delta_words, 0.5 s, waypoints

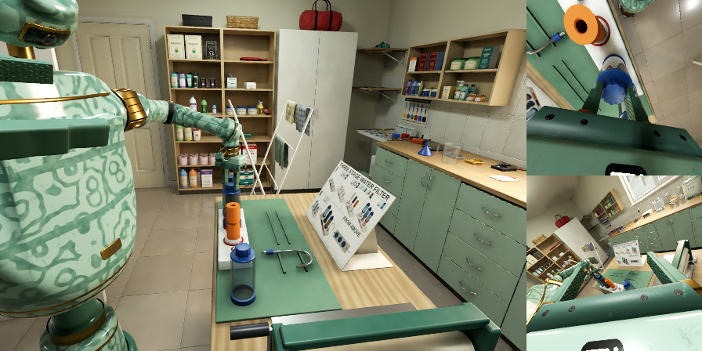R -173 20 246, 62 7 78, 71 36 -60, 110. L -114 383 978, 1 100 2, -86 0 52, 38. Base. Camera 608, 1 33 94, 100 -2 0

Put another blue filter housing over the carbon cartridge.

R right 0 L down 1 away 1 cw 61 tipleft 2 close 5 B500500500
